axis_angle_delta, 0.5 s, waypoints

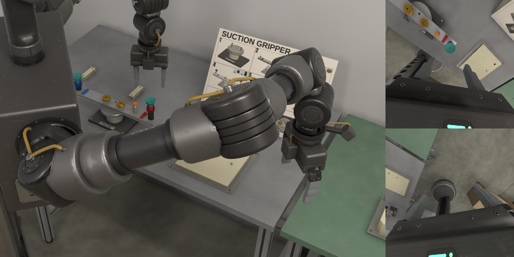R 575 -269 417, 0 0 -100, 0 -100 0, 110. L 380 361 243, 0 0 -100, 95 -32 0, 70. Base. Camera 104 -1017 1311, 22 71 -67, 96 -26 3

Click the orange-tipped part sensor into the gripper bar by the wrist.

right position: -0.1 0.2 0.1; rotation: -0.31 -0.95 0.03 0.2
left position: -0.1 0.1 0.0; rotation: -0.19 -0.95 -0.24 0.1
base: 0.0 0.0 0.0
